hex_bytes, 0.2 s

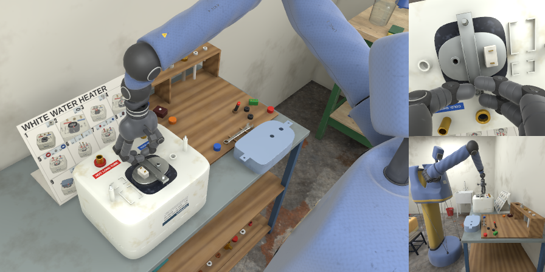R -136 873 793, -1 100 1, -83 0 -55, 1, tips 0 -13 159, 15 5 158, -15 14 162. Base. Camera 1113, 5 70 71, 100 -7 0

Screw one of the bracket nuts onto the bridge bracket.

7FF823802804815CAAFFF800800800800800800800800800800800800
